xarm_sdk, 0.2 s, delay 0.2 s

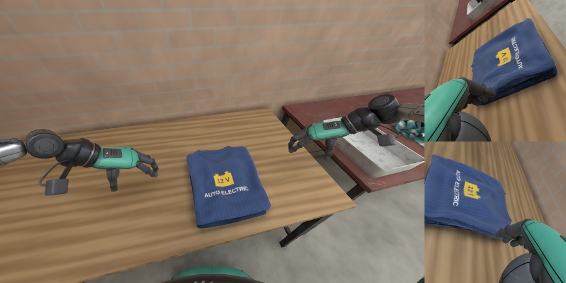R 464 -346 210, 1 1 -100, 31 95 1, 96, tips 15 -12 123, 21 106 124, 4 107 125, -13 107 122, -28 104 102. L 352 232 213, 1 1 -100, -46 89 0, 96, tips 15 12 123, 21 -104 125, 4 -106 125, -12 -107 122, -28 -103 103. Base. Head 0 42. Camera 101 0 622, 72 0 -70, 0 -100 0
right.set_servo_cartesian([463.8, -346.3, 209.9, 179.1, 0.1, 161.7])
right.set_gripper_position(850)
right.move_thumb(15.0, -12.4, 122.9)
right.move_index(21.0, 105.7, 124.2)
right.move_middle(3.7, 106.6, 125.1)
right.move_ring(-13.0, 107.3, 121.9)
right.move_little(-28.2, 104.3, 102.1)
left.set_servo_cartesian([352.3, 232.5, 213.4, 179.8, 0.8, -152.8])
left.set_gripper_position(850)
left.move_thumb(15.2, 12.0, 123.0)
left.move_index(21.4, -104.4, 124.7)
left.move_middle(4.0, -106.1, 125.1)
left.move_ring(-12.3, -106.7, 121.9)
left.move_little(-27.8, -102.8, 103.1)
base.move(0.0, 0.0, 0.0)
head.move(-0.1, 42.0)

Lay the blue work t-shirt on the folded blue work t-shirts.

right.set_servo_cartesian([468.4, -350.5, 210.2, 179.6, -0.6, 163.8])
right.move_thumb(15.1, -12.7, 123.0)
right.move_index(21.0, 105.9, 124.2)
right.move_middle(3.7, 106.8, 125.1)
right.move_ring(-12.9, 107.2, 122.0)
right.move_little(-28.1, 104.7, 102.6)
left.set_servo_cartesian([354.4, 239.5, 212.9, 179.9, 0.3, -149.3])
left.move_thumb(15.2, 12.1, 123.5)
left.move_index(21.4, -105.3, 124.7)
left.move_middle(4.1, -106.3, 125.1)
left.move_ring(-12.2, -106.3, 122.0)
left.move_little(-28.0, -104.4, 102.6)
base.move(0.0, -0.1, 0.0)
